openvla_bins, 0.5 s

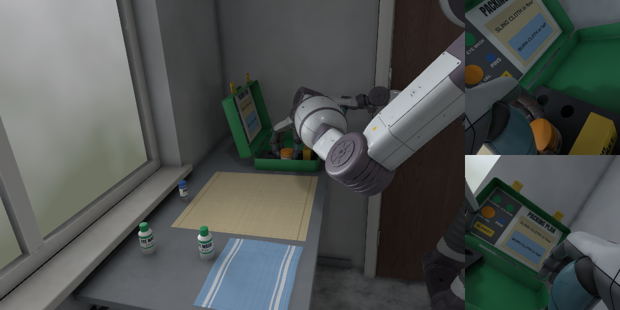R 388 -145 1502, -49 69 53, -78 -62 9, 55, tips 21 20 153, 30 96 155, 6 96 154. L 216 -8 1343, 9 93 36, 67 21 -71, 45, tips 22 -25 153, 31 -91 155, 6 -90 154. Base. Camera 560, -9 -93 -36

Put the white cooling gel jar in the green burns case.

128 128 128 128 128 128 119 128 128 128 128 128 128 128 128 128 127 128 128 128 128 128 130 124 164 137 128 102 133 128 112 131 128 128 128
